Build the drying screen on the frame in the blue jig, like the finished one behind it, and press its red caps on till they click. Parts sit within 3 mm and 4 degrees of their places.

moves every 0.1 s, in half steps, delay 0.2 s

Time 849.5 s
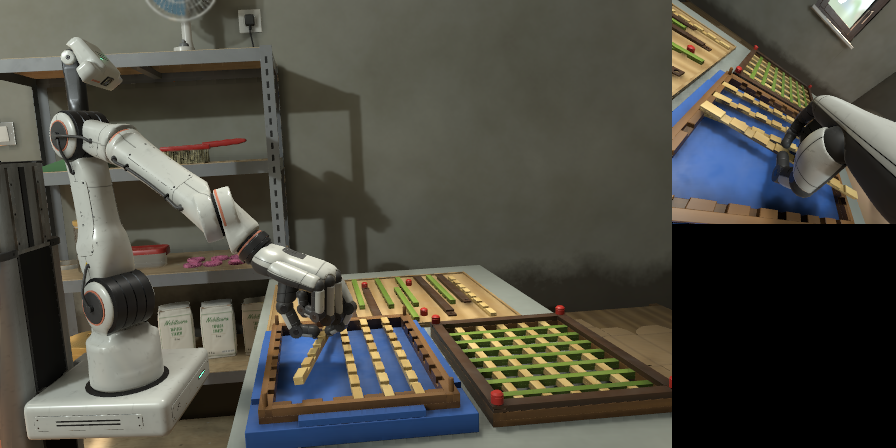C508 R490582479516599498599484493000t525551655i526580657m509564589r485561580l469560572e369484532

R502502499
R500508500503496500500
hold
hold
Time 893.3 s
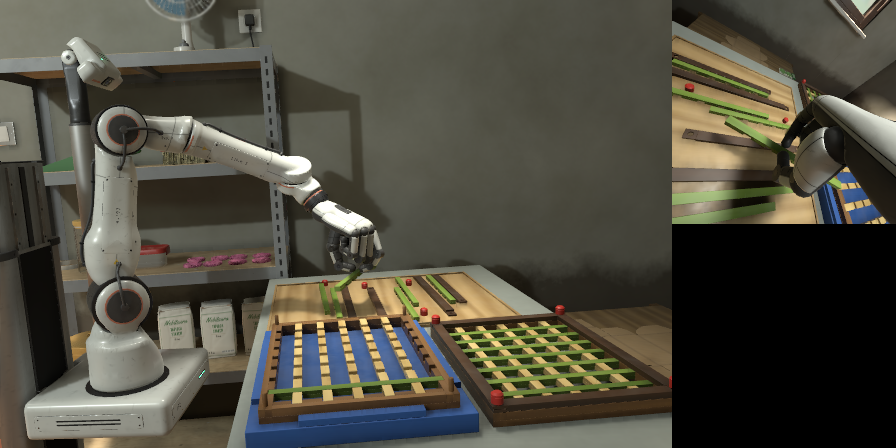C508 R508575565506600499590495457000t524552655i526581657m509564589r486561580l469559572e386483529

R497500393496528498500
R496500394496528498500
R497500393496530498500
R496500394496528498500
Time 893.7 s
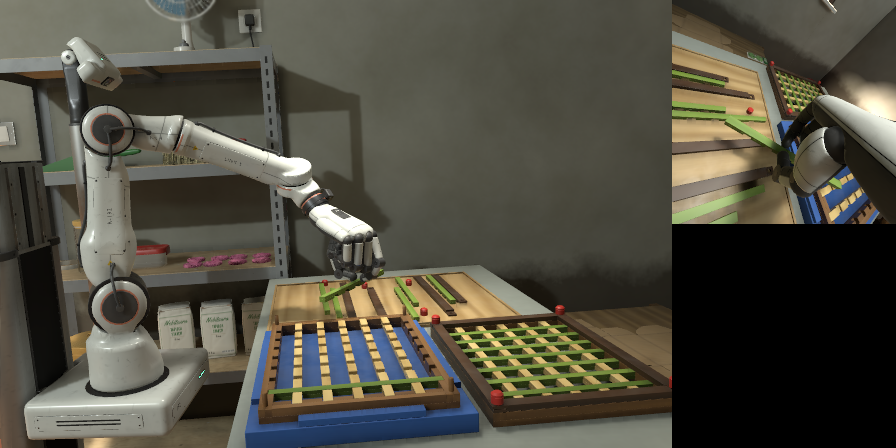C508 R508575542507600497579493439000t524552655i526581657m509564589r486561580l469559572e382483526

R497500393494530499500
R496500394494530499500
R498500395496528498500
R497500393496528498500
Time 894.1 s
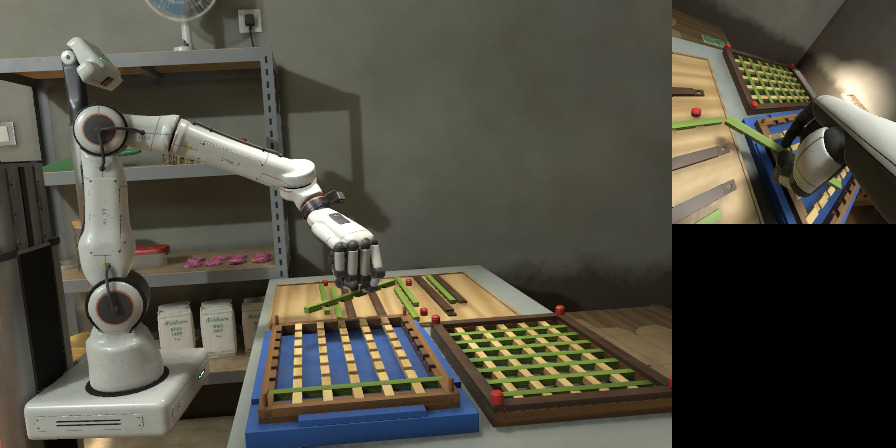C508 R507575522506600495565492425000t524552655i526581657m509564589r486561580l469559572e381483525

R497500396494528499500
R496500394494530499500
R497500393494530499500
R497500396494528499500
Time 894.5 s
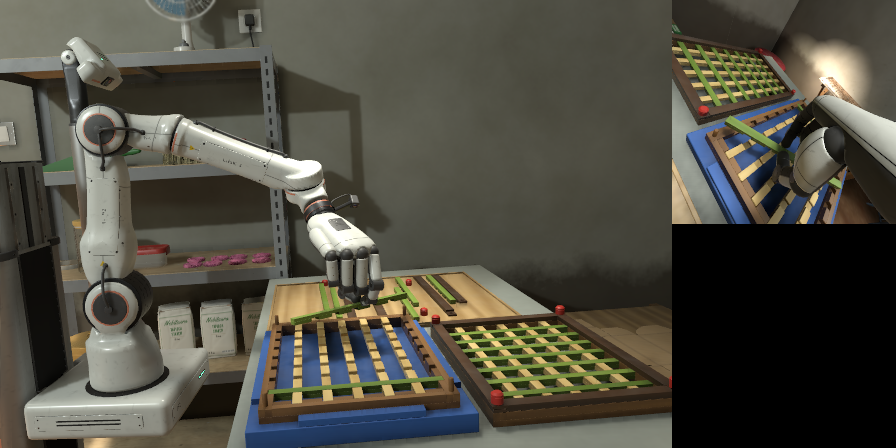C508 R507575498506600492548491413000t524552655i526581657m509564589r486561580l469559572e385483525

R498502395494528499500
R498502395496530498500
R497506396494530499500
R496508402494526499500
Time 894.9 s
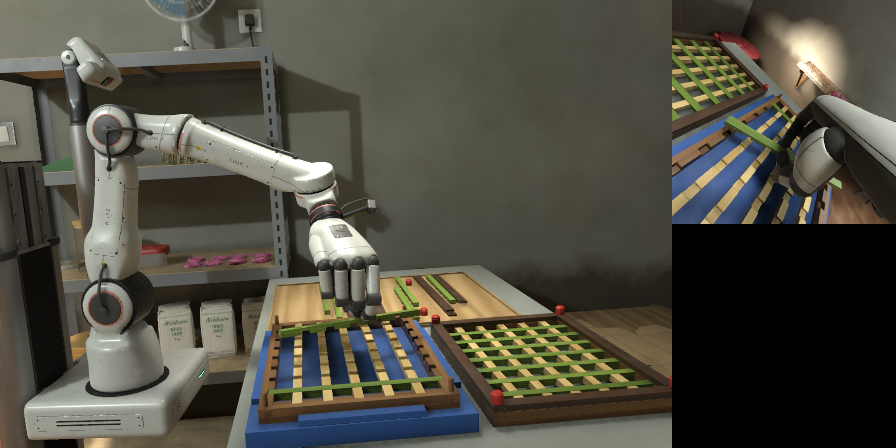C508 R507576475504599490528489405000t524552655i526581657m509564589r486561580l469559572e392484523

R498514410494524499500
R500520428494520499500
R500526456496514501500
R498528476497510500500
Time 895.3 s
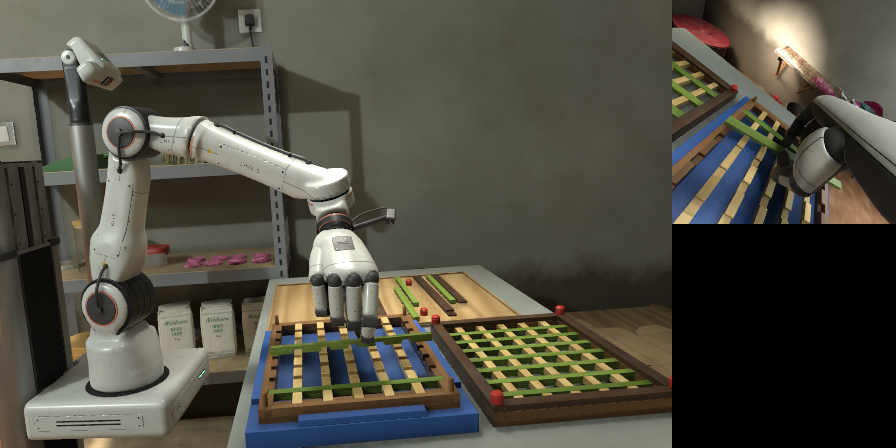C508 R506579455502599487509487401000t524552655i526581657m509564589r486561580l469559572e401486520

R498518491
hold
hold
hold
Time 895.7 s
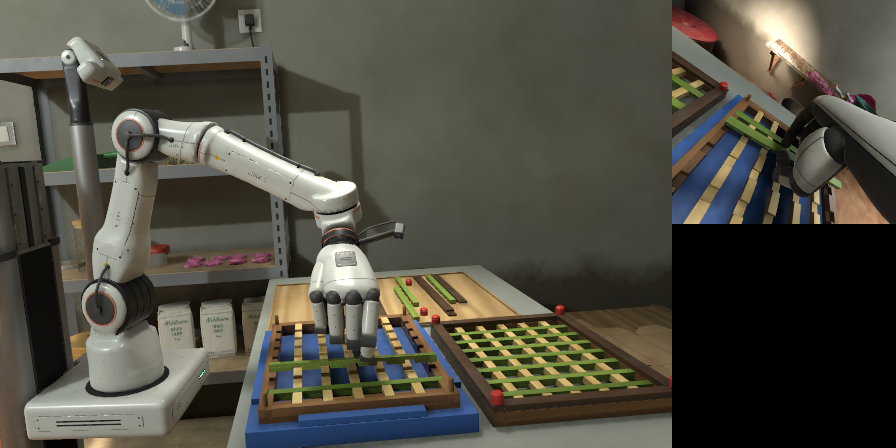C508 R506583453501599487506487401000t524552655i526581657m509564589r486561580l469559572e404487518

hold
R499498498
R499504498499502498500
R498512501500504497500
R497518503502502496500
R498514501
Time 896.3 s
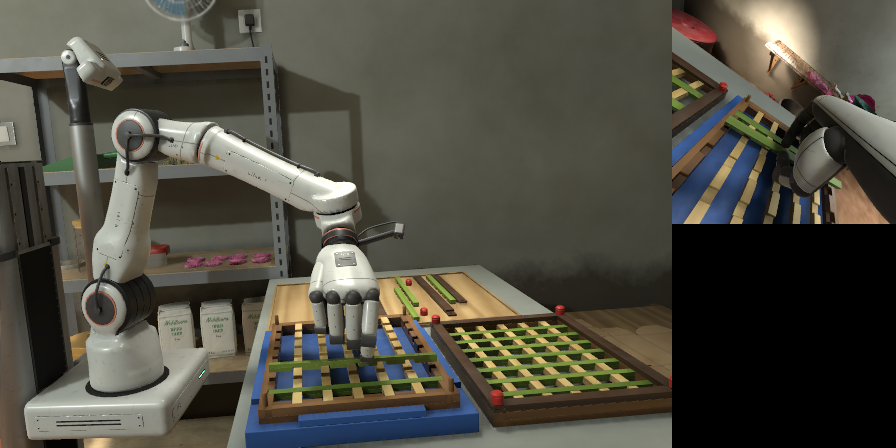C508 R506584453502599486504486401000t524552655i526581657m509564589r486561580l469559572e405487518

R498508501
R498502504
R497500505
R498500507
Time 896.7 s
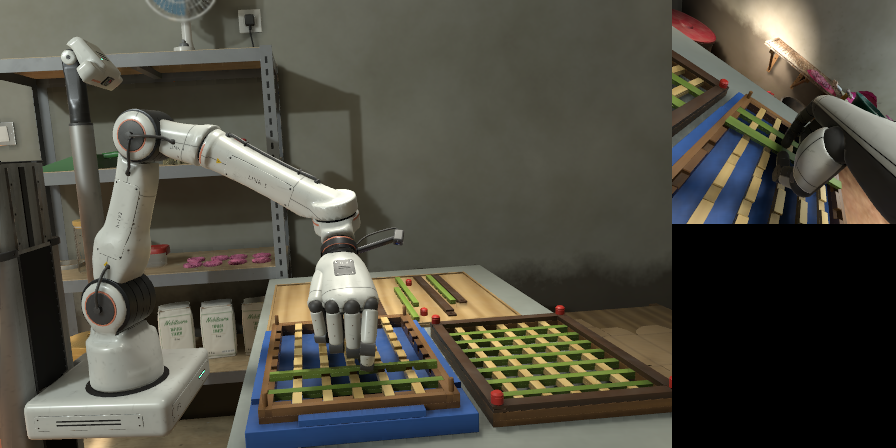C508 R506586453504599487504486401000t524552655i526581657m509564589r486561580l469559572e405487518

R499502506
hold
R499504498506500501500
R497506497511500501500
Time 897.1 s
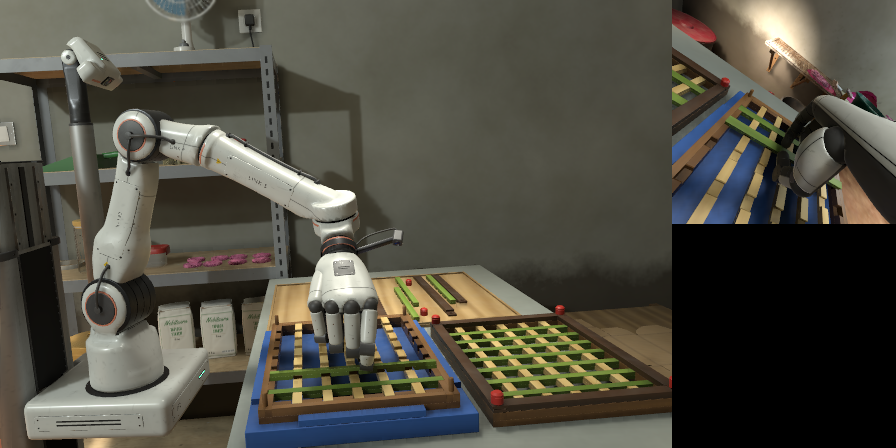C508 R506587454503599487504486401000t524552655i526581657m509564589r486561580l469559572e405487518

R497508497516500500500
R499508496518500500500
R499506496514500501500
hold
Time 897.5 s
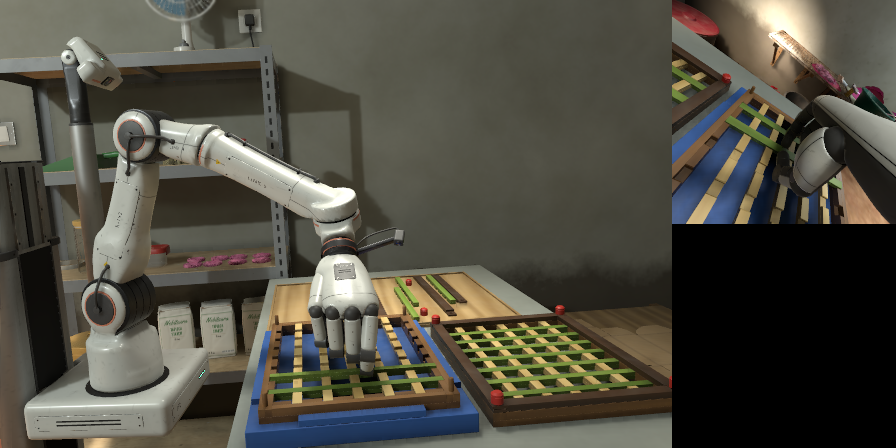C508 R506589454503600498504498400000t524552655i526581657m509564589r486561580l469559572e406488517

R498498501502500499500
hold
hold
hold
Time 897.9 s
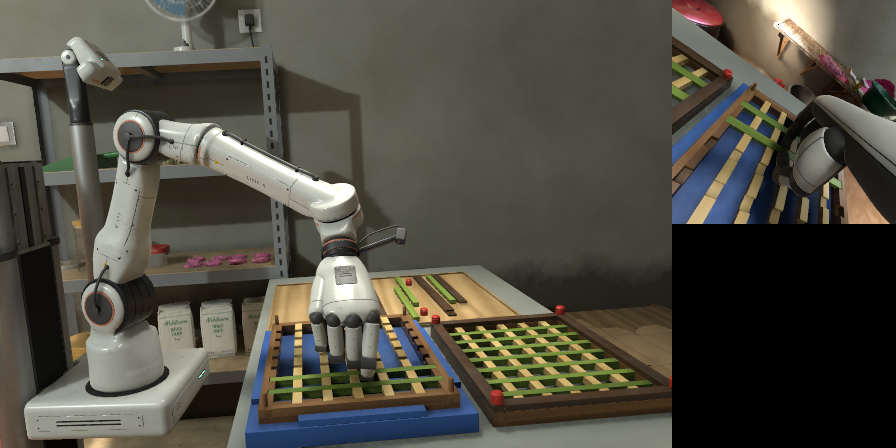C508 R506589454503600501504501400000t524552655i526581657m509564589r486561580l469559572e406488516

hold
R498500501
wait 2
Rt501504498i501496498
Rt500499500i500499500
Ri500501500
Rt500498500i500502500
R498498501t500497500i500503500
R498494501t500496500i499504500
R498480501
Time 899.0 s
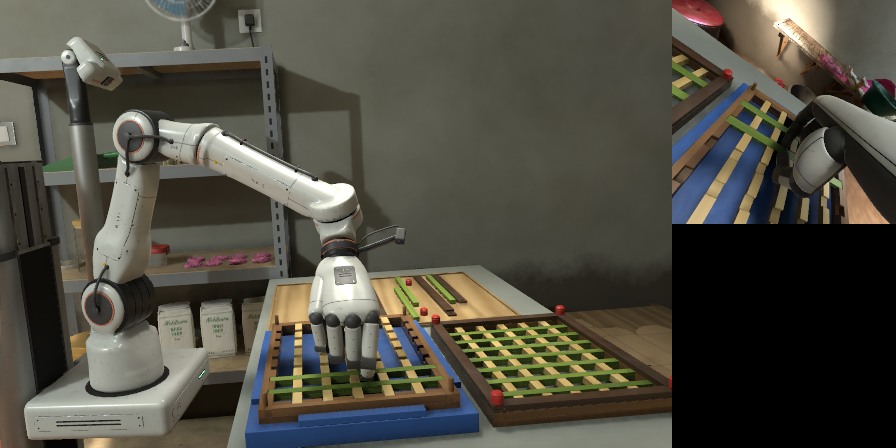C508 R506589454503600501504501400003t524549655i526583657m509564589r486561580l469559572e406488516

R498468504500498500500t500499500m500498507r500497504l501497504
R496454517500490500500m500497510r500496506l500498504
R491446533501480502500t500499500i500502500m500498512r500497509l501497508
R486446558503474500500t500493500i499507499m499500509r500500506l500499505
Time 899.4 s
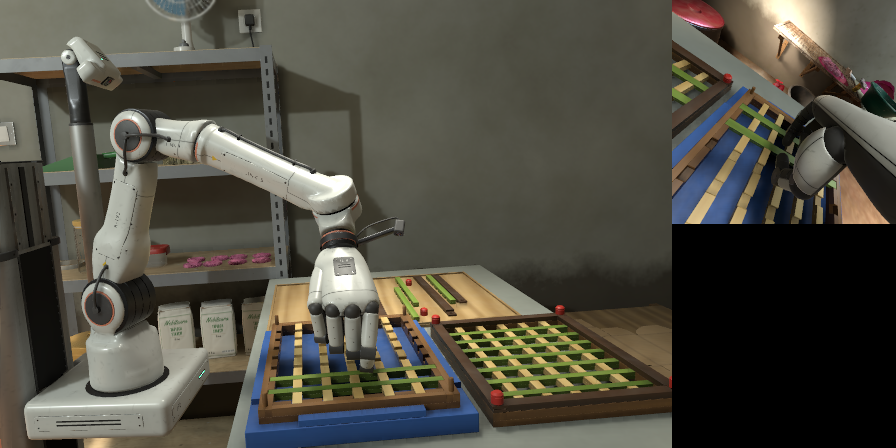C508 R506583456503600501507500400005t524547655i525586657m509562595r486558583l469557575e403487518

R483458579503472500500t500487500i499512499m499501506r500500504
R480468595503468500500t498483505i497515504r500500503l501500502
R480478598501468502500t495484513i497517515m500500502r500500503l501500502
R479486600504468502500t497486519i498512520r500500503l501500502
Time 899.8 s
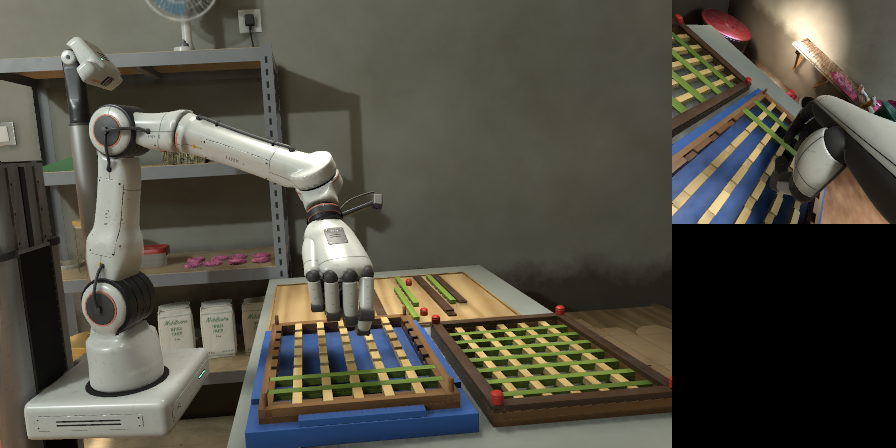C508 R502573475502600502532501405027t523533657i523600659m508562604r486557590l469556581e389484523

R478492602504468502500t501491516r500500503l500500503
R479496600504468502500
R479498603504468502500t501499503i500503502
R479500603504468502500t502500500
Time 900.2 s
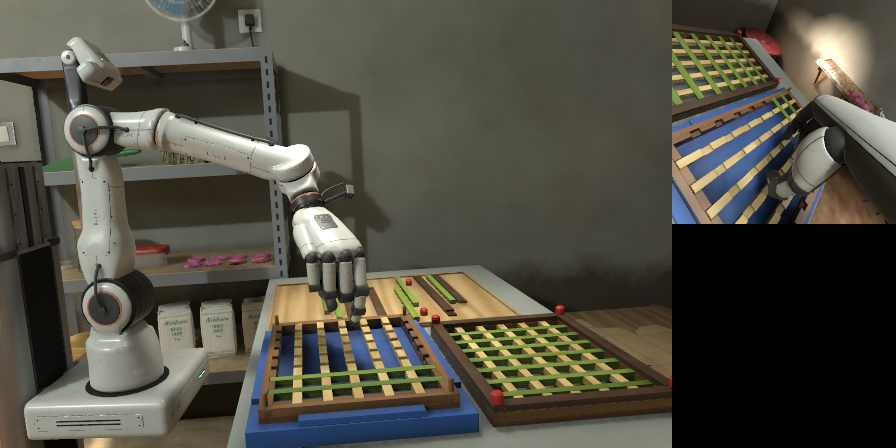C508 R498571495501600502551502414044t522521676i522610677m509562605r486557594l469556584e375483525

R481500602504468502500t502498501
R481500602505468503500t500498500
R479500603505468503500t497498500
R479502600505468503500
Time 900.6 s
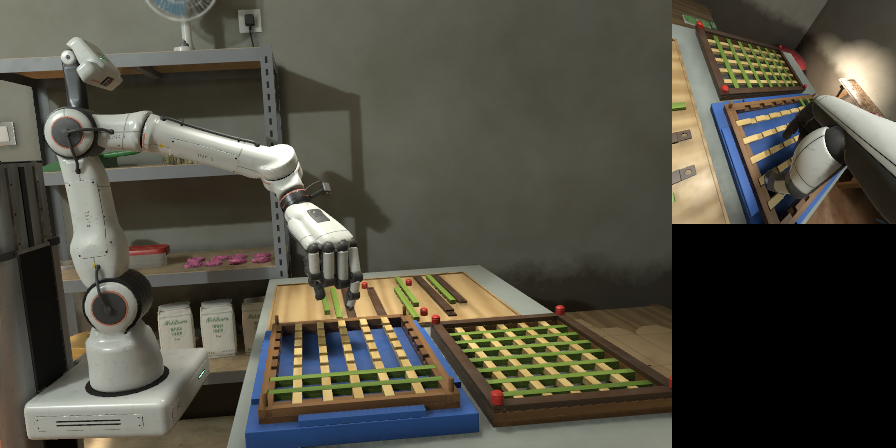C508 R493571520498600503573503431047t523520677i521613678m509562605r486557594l469556584e367484523

R481500599504468502500
R480500605504466502500
R481500602505466503500
R482502601505468503500
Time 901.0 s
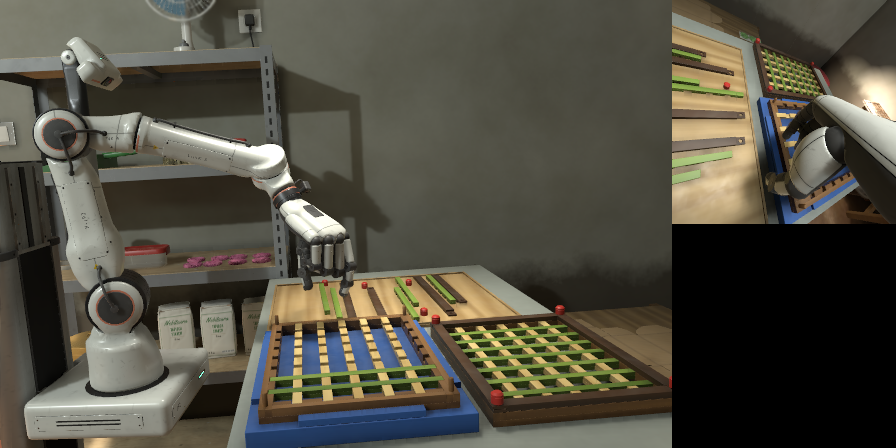C508 R488571540497600503586504449047t521519676i521613678m509562605r486557594l469556584e363485520

R482500603504468502500
R480502605503468503500
R480504605504468505500
R481508602505468503500
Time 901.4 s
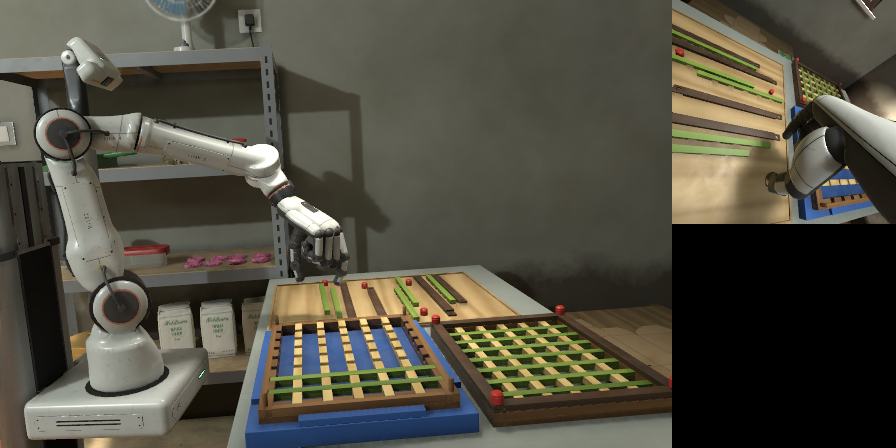C508 R484572563494600502596506471047t521519676i521613678m509562605r486557594l469556584e366484517

R481510599504468502500
R482518598503468503500
R483526595503468503500
R486536577504472502500
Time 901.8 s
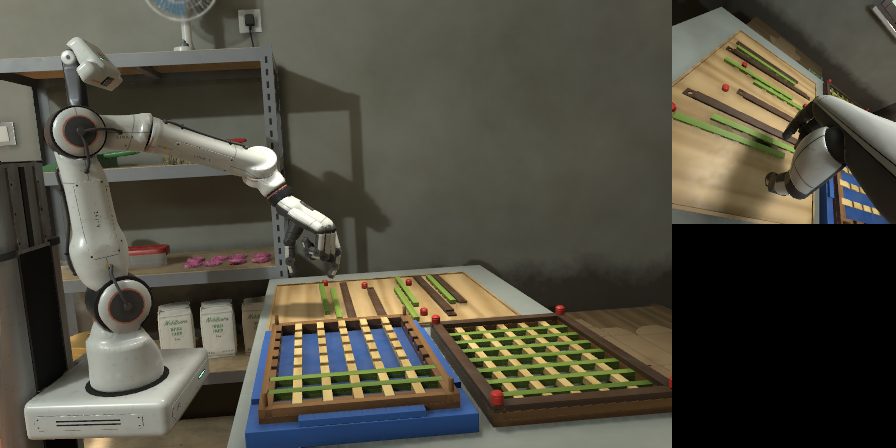C508 R479574585492600500600508495047t521519676i521613678m509562605r486557594l469556584e372484519

R488544557504478502500
R493544532504486502500
R497536513504492502500
R500520500
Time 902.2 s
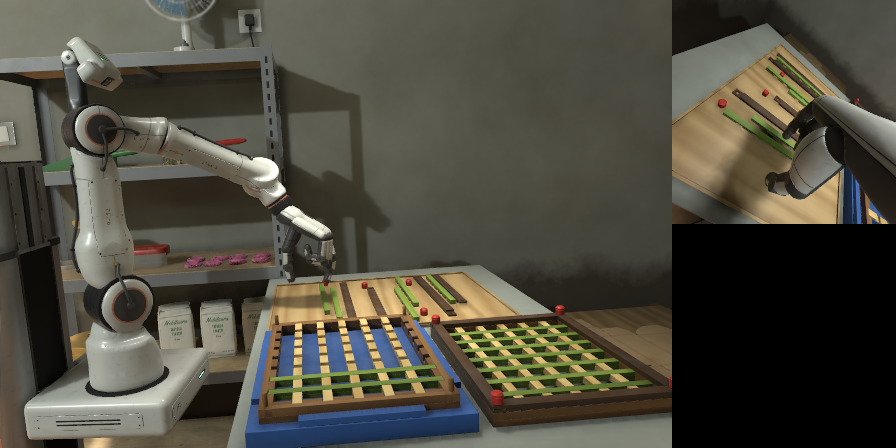C508 R477584598491600499599510513047t521519676i521613678m509562605r486557594l469556584e378483524

R500506497
hold
hold
hold
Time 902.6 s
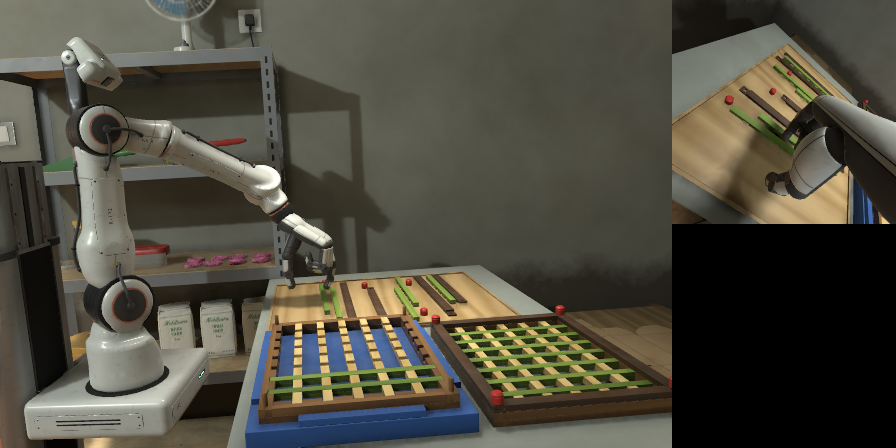C508 R477586598490600500599510514047t521519676i521613678m509562605r486557594l469556584e378483524

hold
hold
R500500497
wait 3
R500508497500498500500
R502518496
R500518497500498500500
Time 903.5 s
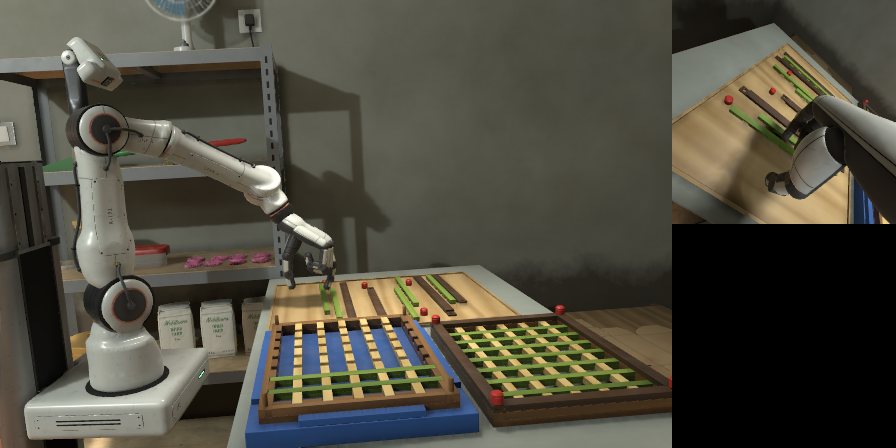C508 R477587598490600500598510515047t521519676i521613678m509562605r486557594l469556584e379483524

R499510498
R489504496
R479502497
R475500498
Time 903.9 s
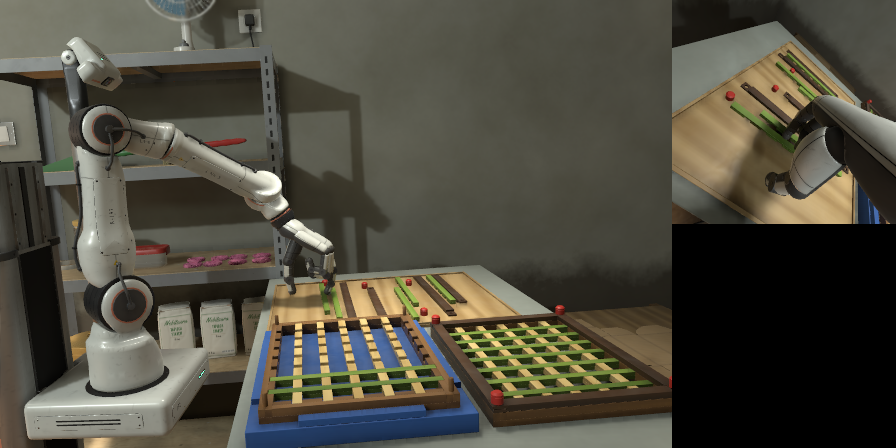C508 R476590598490600499598510515047t521519676i521614678m509562605r486557594l469556584e379483525

R476498496
R486496496
R496492498
R500480500
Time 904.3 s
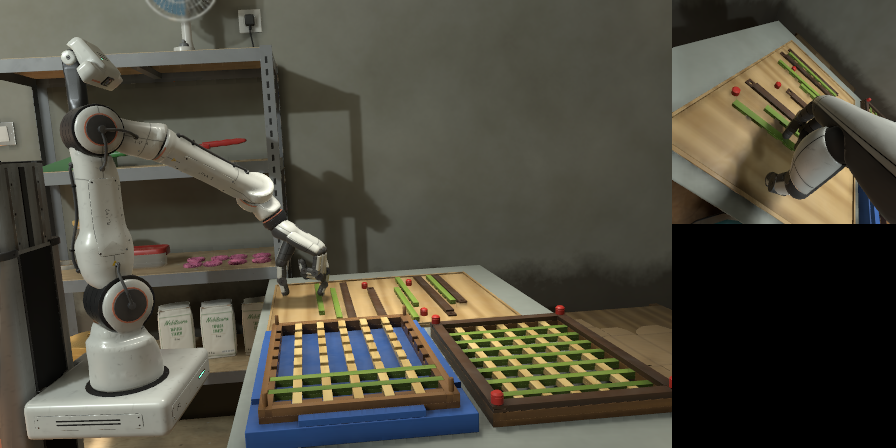C508 R472589597491600500598509515048t521519676i521614678m509562605r486557594l469556584e376483522

R499472498
R499480498
hold
hold
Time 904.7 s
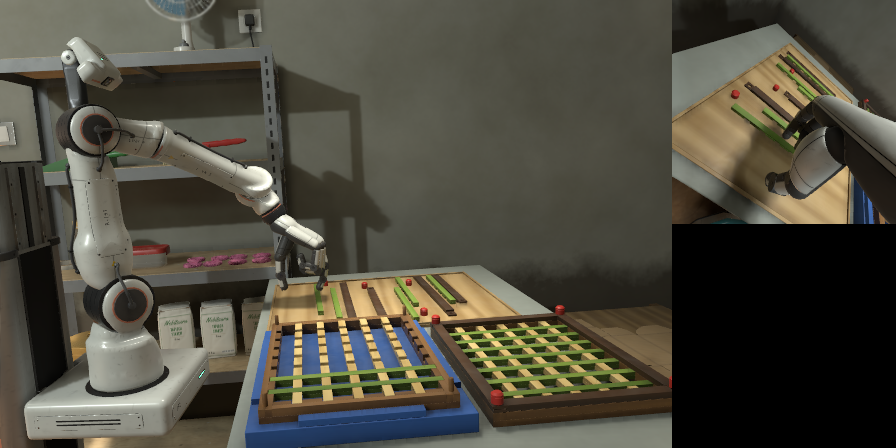C508 R472585598490600500598509515048t521519676i521614678m509562605r486557594l469556584e375483521

hold
R505498496t501502499i500497496
R509498495502502499500t501506492i500492486
R513498494t502511483i502488479
R515498493500502497500t501508483i502490483
